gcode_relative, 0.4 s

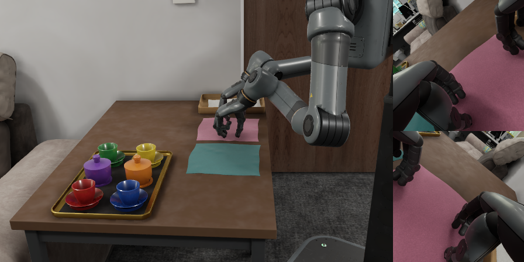R 477 26 17, -2 8 -100, 81 59 3, 31, tips 16 14 123, 25 63 124, 6 60 124, -13 40 67. L 404 160 17, 5 -5 -100, -93 -37 -3, 27, tips 17 -17 123, 25 -61 124, 6 -60 125, -13 -40 67. Base. Camera -338 1290 584, 57 -73 -38, -80 -60 -4

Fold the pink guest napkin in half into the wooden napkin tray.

T1 G91 G1 X0.0 Y0.0 Z0.0 A0.0 B0.0 C0.0 S24.7
T1 M100 (index) -0.3 -4.0 0.0
T1 M100 (middle) 0.0 -5.2 0.1
T2 G91 G1 X-0.3 Y-0.6 Z-0.8 A0.0 B0.0 C0.0 S23.7
T2 M100 (index) -0.5 5.7 0.1
T2 M100 (middle) 0.0 -2.2 0.1
